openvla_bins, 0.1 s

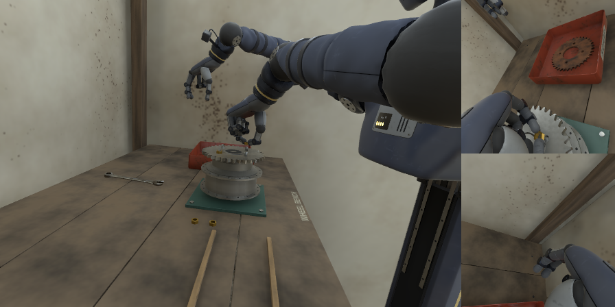R -113 -202 820, -8 97 23, -86 -19 48, 61, tips 15 9 124, 24 84 125, 6 85 125, -10 40 66, -21 39 59. L 38 -19 595, -9 97 23, 67 23 -71, 3, tips 18 -34 106, 19 -58 108, 6 -45 62, -10 -42 56, -22 -42 51. Base. Camera 246, 8 -97 -23

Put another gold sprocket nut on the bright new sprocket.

128 128 128 128 128 128 160 128 128 128 128 128 128 128 128 128 128 128 128 128 128 128 128 130 128 128 128 128 0 128 128 128 128 128 128 128 128 128 128 128 128 128 128 128 128 128 128
